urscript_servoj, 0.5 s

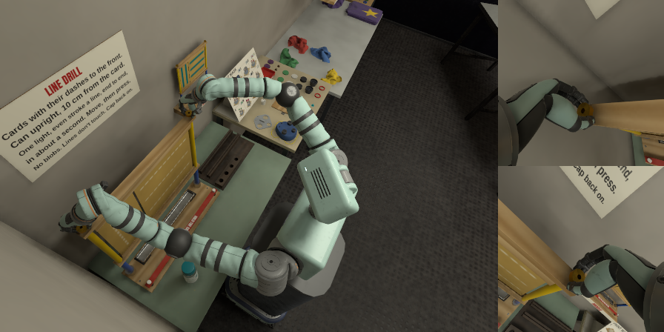R joints 113 45 -95 66 117 -76 65, 615 -126 625, 0 0 -100, 100 5 0, 21, tips 14 21 105, 20 54 105, 6 55 105. L joints 75 26 26 66 29 -138 65, 584 432 626, 0 0 -100, -73 -68 0, 22, tips 14 -21 104, 20 -55 105, 6 -56 105. Torso joints 449. Base. Camera 65 466 1481, 21 -51 -84, -85 -52 10
servoj([1.9754, 0.7903, -1.6513, 1.1543, 2.0345, -1.3269, 1.1350]) # right
rq_move(190) # right
set_thumb([0.014, 0.021, 0.105]) # right
set_index([0.020, 0.054, 0.105]) # right
set_middle([0.006, 0.055, 0.105]) # right
servoj([1.3030, 0.4501, 0.4527, 1.1467, 0.5118, -2.4024, 1.1286]) # left
rq_move(187) # left
set_thumb([0.014, -0.021, 0.104]) # left
set_index([0.020, -0.055, 0.105]) # left
set_middle([0.006, -0.056, 0.105]) # left
set_torso([0.449])
set_base([0.000, 0.000, 0.0000])

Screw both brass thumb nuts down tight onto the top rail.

servoj([2.1057, 0.4707, -1.9589, 0.8135, 2.3088, -1.7894, 2.0147]) # right
rq_move(233) # right
set_thumb([0.014, 0.022, 0.105]) # right
set_index([0.020, 0.053, 0.105]) # right
set_middle([0.006, 0.054, 0.105]) # right
servoj([1.3222, 0.5747, 0.5745, 1.0266, 1.0373, -2.4096, 0.4357]) # left
rq_move(230) # left
set_thumb([0.014, -0.022, 0.104]) # left
set_index([0.020, -0.054, 0.105]) # left
set_middle([0.006, -0.055, 0.105]) # left
set_base([0.000, 0.000, -0.0003])
